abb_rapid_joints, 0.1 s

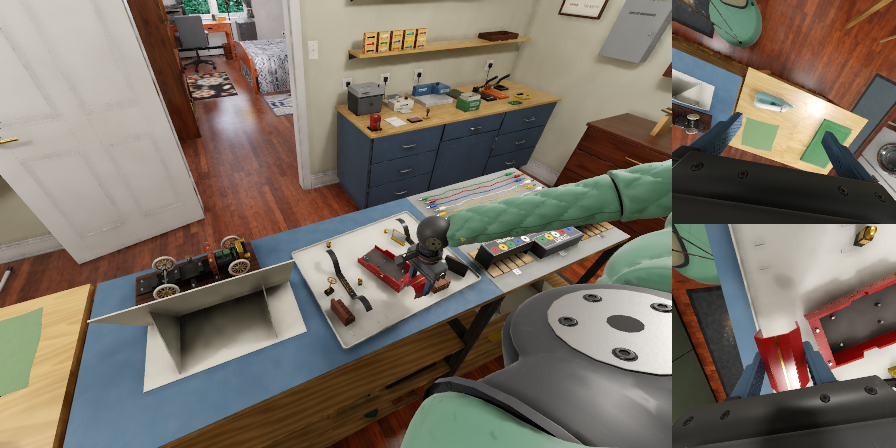R joints 61 92 -99 124 -113 59 -49, 434 -551 77, 0 0 -100, 100 -5 0, 50. L joints 35 113 -16 113 116 -101 15, 468 648 657, 0 0 -100, 0 100 0, 110. Torso joints 882. Base. Head -34 41. Camera 126 -47 790, 62 -42 -66, -56 -83 0
T_ROB_R: MoveAbsJ [61.3,92.2,-99.3,124.2,-112.7,58.7,-48.9], vmax, fine, tool0;
T_ROB_R: g_MoveTo 49.9;
T_ROB_L: MoveAbsJ [35.3,112.7,-16.4,113.0,115.6,-101.0,15.4], vmax, fine, tool0;
T_ROB_L: g_MoveTo 110.0;
Set_torso [882.5];
Set_base [0.0,0.0,0.0];
Set_head [-33.8,41.3];

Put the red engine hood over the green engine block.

T_ROB_R: MoveAbsJ [63.1,89.8,-96.2,125.3,-110.5,63.6,-34.6], vmax, fine, tool0;
T_ROB_R: g_MoveTo 39.2;
T_ROB_L: MoveAbsJ [35.0,112.5,-16.1,112.8,115.5,-101.0,15.4], vmax, fine, tool0;
